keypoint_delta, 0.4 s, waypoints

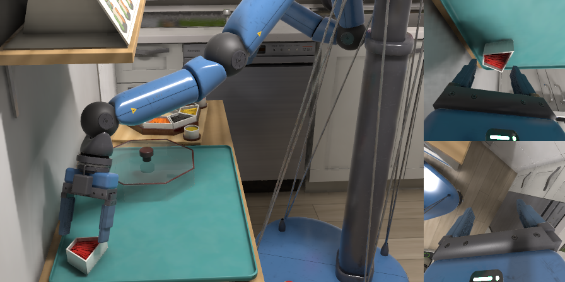R 97 563 1842, -32 93 16, -66 -34 66, 94. L -250 632 868, -14 88 -45, 96 0 -29, 75. Base. Camera 1479, 0 44 90, 100 0 0

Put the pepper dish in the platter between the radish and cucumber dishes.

R500500500 L499520495500500501500500501 B500500500
